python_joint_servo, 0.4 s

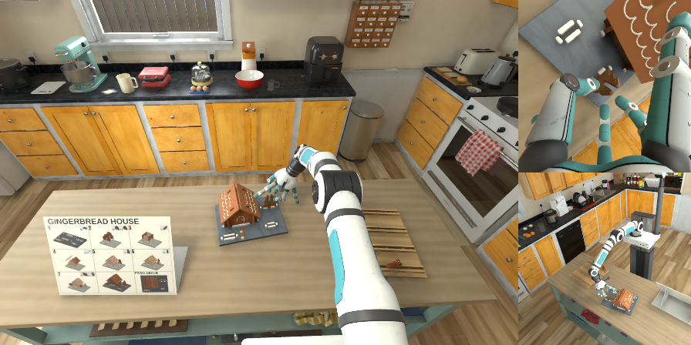R joints 2 75 48 30 63 -29, 774 92 958, -1 45 -89, 98 18 8, 37, tips 0 -26 146, 110 -36 132, 15 21 146, -15 21 147, -110 -36 132. Torso joints 843. Base. Camera 28 184 1795, 73 -2 -68, -3 -100 0
arm.servo_j([0.032, 1.301, 0.830, 0.530, 1.098, -0.498])
arm.gripper.move(0.037)
arm.move_thumb(0.000, -0.026, 0.146)
arm.move_index(0.110, -0.036, 0.132)
arm.move_middle(0.015, 0.021, 0.146)
arm.move_ring(-0.015, 0.021, 0.147)
arm.move_little(-0.110, -0.036, 0.132)
torso.move(0.843)
base.move(0.000, 0.000, 0.000)

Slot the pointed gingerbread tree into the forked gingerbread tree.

arm.servo_j([0.068, 1.022, 1.221, 0.443, 0.976, -0.495])
arm.move_thumb(0.000, -0.027, 0.146)
arm.move_index(0.113, -0.037, 0.129)
arm.move_little(-0.113, -0.037, 0.130)
